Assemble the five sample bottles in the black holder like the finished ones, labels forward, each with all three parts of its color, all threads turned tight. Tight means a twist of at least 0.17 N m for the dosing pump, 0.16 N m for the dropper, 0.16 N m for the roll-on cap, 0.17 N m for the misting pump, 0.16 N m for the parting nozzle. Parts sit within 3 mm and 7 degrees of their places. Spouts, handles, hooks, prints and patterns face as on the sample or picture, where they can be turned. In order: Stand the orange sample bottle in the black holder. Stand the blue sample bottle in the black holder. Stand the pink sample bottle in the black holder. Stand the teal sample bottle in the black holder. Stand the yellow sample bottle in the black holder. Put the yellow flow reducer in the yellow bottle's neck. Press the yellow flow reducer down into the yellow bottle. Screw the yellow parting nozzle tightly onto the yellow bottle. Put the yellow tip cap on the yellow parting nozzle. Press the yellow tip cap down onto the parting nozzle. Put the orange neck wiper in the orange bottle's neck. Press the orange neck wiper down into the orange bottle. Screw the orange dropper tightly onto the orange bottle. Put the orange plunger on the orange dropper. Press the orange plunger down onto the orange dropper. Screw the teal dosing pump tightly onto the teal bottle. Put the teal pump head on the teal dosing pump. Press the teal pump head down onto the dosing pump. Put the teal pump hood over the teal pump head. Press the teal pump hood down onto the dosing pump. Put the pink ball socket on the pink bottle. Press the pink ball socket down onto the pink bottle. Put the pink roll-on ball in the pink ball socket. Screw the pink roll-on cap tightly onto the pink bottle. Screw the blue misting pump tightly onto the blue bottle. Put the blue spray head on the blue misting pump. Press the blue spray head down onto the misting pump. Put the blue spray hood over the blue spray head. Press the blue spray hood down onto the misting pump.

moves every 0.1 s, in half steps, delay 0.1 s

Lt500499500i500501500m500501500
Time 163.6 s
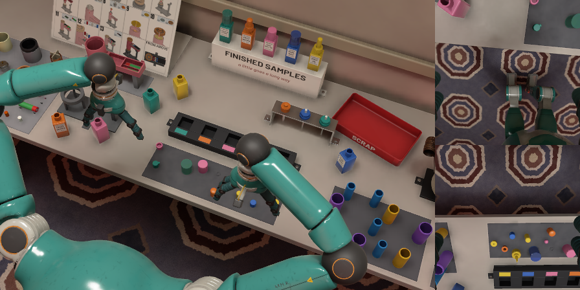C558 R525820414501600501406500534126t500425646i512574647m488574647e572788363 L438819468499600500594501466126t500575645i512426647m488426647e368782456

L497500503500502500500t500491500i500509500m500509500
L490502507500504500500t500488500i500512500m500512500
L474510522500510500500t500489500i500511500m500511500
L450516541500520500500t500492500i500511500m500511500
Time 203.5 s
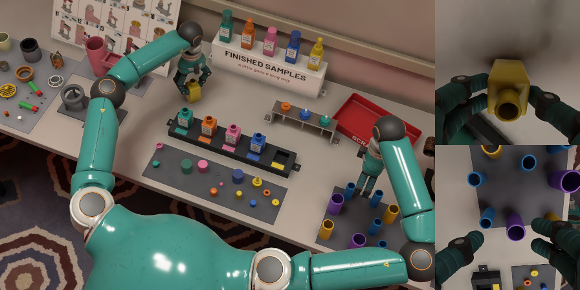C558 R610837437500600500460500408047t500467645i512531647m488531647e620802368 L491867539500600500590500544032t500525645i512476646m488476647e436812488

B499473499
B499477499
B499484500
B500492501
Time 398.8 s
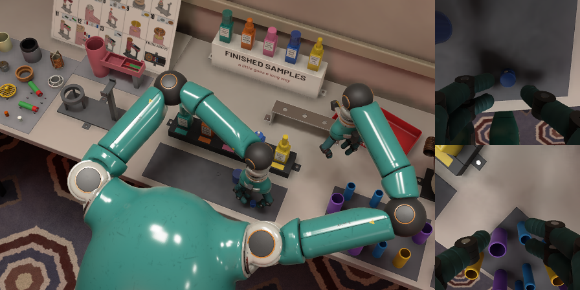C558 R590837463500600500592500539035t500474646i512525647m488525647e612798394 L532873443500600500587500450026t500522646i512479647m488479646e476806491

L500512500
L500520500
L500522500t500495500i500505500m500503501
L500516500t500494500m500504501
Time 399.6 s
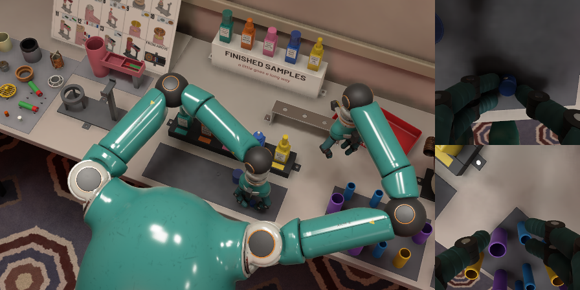C558 R590837463500600500592500539035t500474646i512525647m488525647e612798394 L532878443500600500587500451015t500516646i512484647m488483647e476809491

hold
Lt500497499i500504499
hold
L501498501m500501500
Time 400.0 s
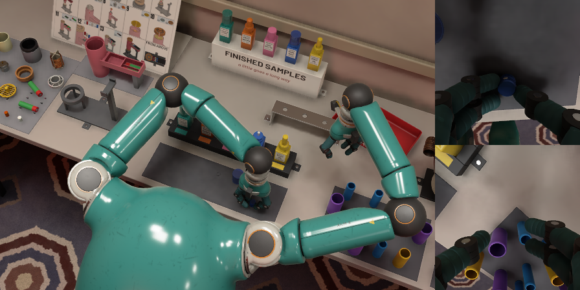C558 R590837463500600500592500539035t500474646i512525647m488525647e612798394 L532878443500600500587500451012t500515645i512485647m488486646e476809491

L501490501500494500500
L502476504500484500500
L503448517500462500500
L506422528500438500500e477446498
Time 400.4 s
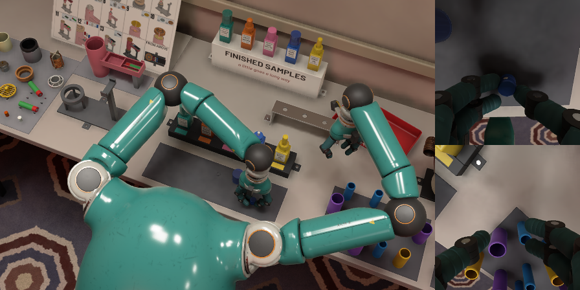C558 R590837463500600500592500539035t500474646i512525647m488525647e612798394 L533872445500600500593500464012t500515645i512485647m488486646e475805491

L508406541500414500500e473434494
L510402551500398500500e469434492
L510410559500392503500e470442491
R500500500 L510424565500392503500
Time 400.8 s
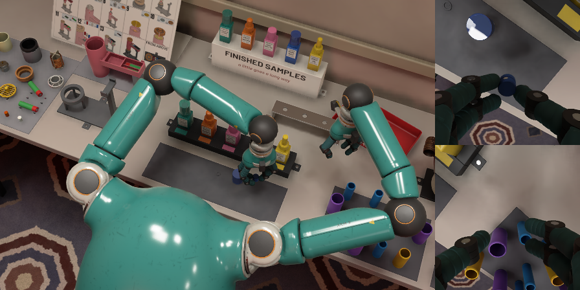C558 R590837463500600500592500539035t500474646i512525647m488525647e612798394 L535850458499600500590501543012t500515645i512485647m488487646e469792490

L512452566501392501500
L509478566500390500500
L507494568500390500500
L506498569500390500500
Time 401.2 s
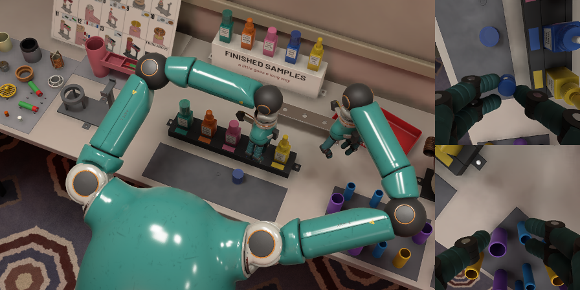C558 R590837463500600500592500539035t500474646i512525647m488525647e612798394 L537845470499600499539501592012t500515645i512485647m488487646e465787489

L506500569500392500500
L505502568500392500500
L503500564500392500500e493488496
L501500557500398500500e496486493
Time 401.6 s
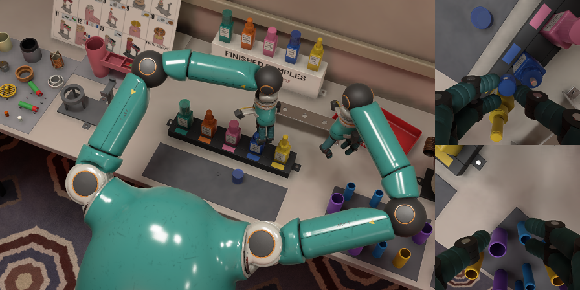C558 R590837463500600500592500539035t500474646i512525647m488525647e612798394 L538845485500600499460501592012t500515645i512485647m488487646e463785489

L500502541500418500500
L499506527500440500500
L500508514500464500500
L500510506500486500500
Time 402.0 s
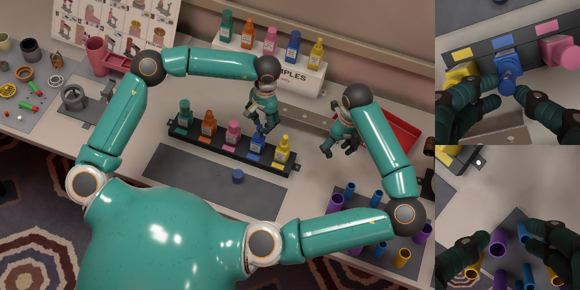C558 R590837463500600500592500539035t500474646i512525647m488525647e612798394 L538846491501600499423501563012t500514645i512485647m488487646e463784488

L500508500500496500500
hold
L500500500
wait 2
L500504500
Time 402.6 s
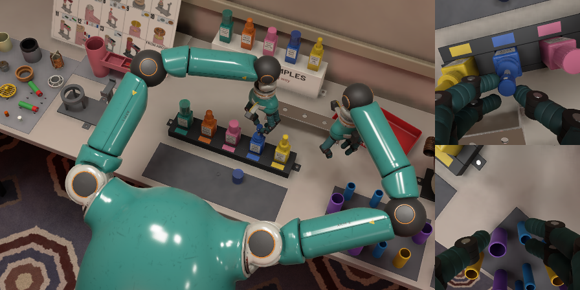C558 R590837463500600500592500539035t500474646i512525647m488525647e612798394 L538847492501600499421501562012t500515645i512485647m488487646e463784488

L499508499500498500500
L499512499
L499512499499498499500
L500510500
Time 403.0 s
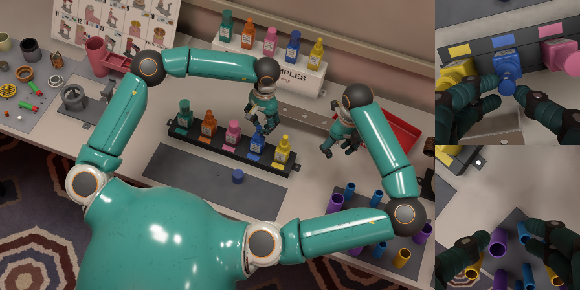C558 R590837463500600500592500539035t500474646i512525647m488525647e612798394 L538849491501600498421502561012t500514645i512485647m488487646e463785489

L500506500
hold
L500502500
hold
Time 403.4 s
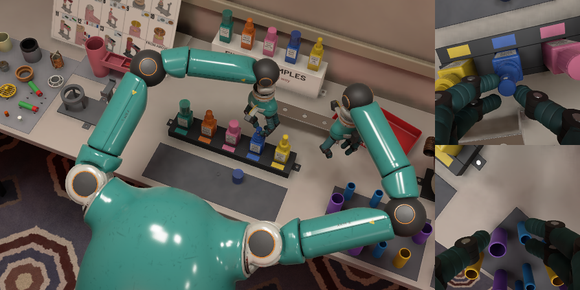C558 R590837463500600500592500539035t500474646i512525647m488525647e612798394 L538850491501600498421502561012t500514645i512485647m488487646e463785489

hold
L501498499t500498500
Lt500499500i500501500
L500498500t500501500i500499500m500499500
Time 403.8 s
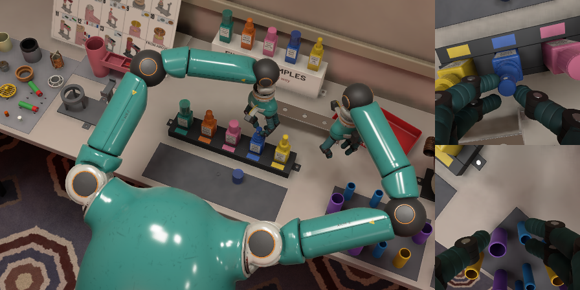C558 R590837463500600500592500539035t500474646i512525647m488525647e612798394 L538850491501600498421502561012t500515646i512485647m488487646e463785489

Lt500502500i500498500m500497500
L500500500500502500500t500504500i500496500m500496500
L500504500500510500500t500500499i500501500m500499500
L499520499501534501500t500504500i500496500m500496500
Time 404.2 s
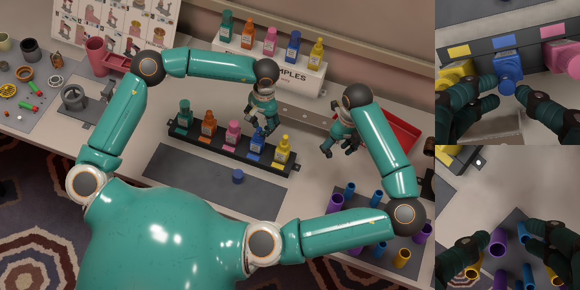C558 R590837463500600500592500539035t500474646i512525647m488525647e612798394 L538850491501600498422502562017t500517646i512482647m488484646e463785489

L497536497501560501500t500512500i500488500m500488500
L498550496503582500500t500521500i500480499m500479500
L497560497503594500500t500526500i500474500m500474501
L496562496503588500500t500528500i500472500m500472500
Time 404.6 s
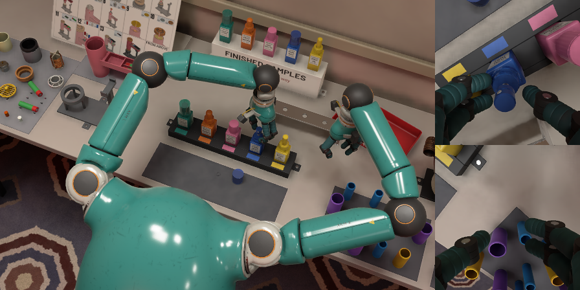C558 R590837463500600500592500539035t500474646i512525647m488525647e612798394 L537858491500600499460501592045t500531646i512469647m488470647e463792493

L498560496501572499500t500525500i500472500m500471500
L500548497500544500500t500524500i500474499m500473499
L500534500500518500500t500515500i500483499
L500522500t500511499
